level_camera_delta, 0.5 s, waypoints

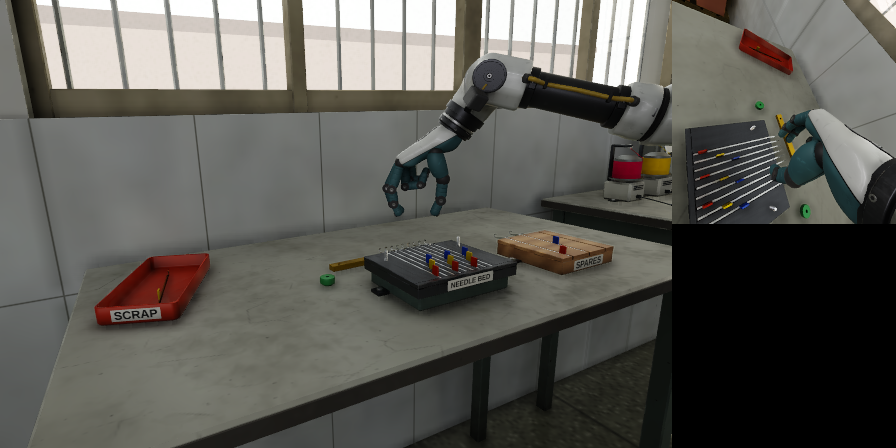R 134 141 687, 0 100 -1, -95 0 31, 45, tips 15 19 124, 24 79 126, 6 79 125, -10 40 66, -22 39 60. Base. Camera 267, -1 23 97, 100 4 0

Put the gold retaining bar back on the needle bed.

R470509540501538500489t501505500i499490500m500492500r500500500l501500499 B500500500
